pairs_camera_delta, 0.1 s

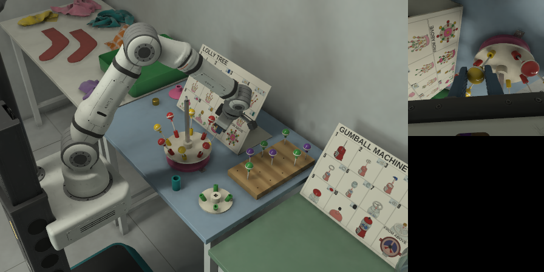R 64 -32 1646, -23 41 88, -53 71 -47, 28. Base. Camera 1191, 0 -77 -64

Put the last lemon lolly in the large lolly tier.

position x=-1 y=-1 z=+4 rotation rx=-1.5 ry=-0.1 rz=-0.7 grip=-6 | base forward=+0 left=+0 turn_left=+0.0
